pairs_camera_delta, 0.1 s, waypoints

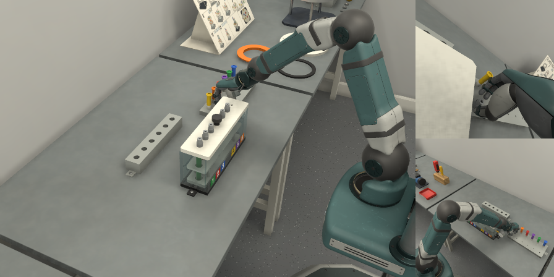R 58 -111 1590, -6 75 66, -66 -52 54, 25, tips 15 27 124, 24 67 125, 6 67 125. Base. Camera 938, 2 -79 -62

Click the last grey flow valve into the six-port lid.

position x=+0 y=+2 z=+3 rotation rx=+0.1 ry=-0.1 rz=+0.0 grip=+1 thumb thumb_x=+0 thumb_y=+0 thumb_z=+0 index index_x=+0 index_y=+1 index_z=+0 middle middle_x=+0 middle_y=+1 middle_z=+0 | base forward=-1 left=+0 turn_left=+0.0
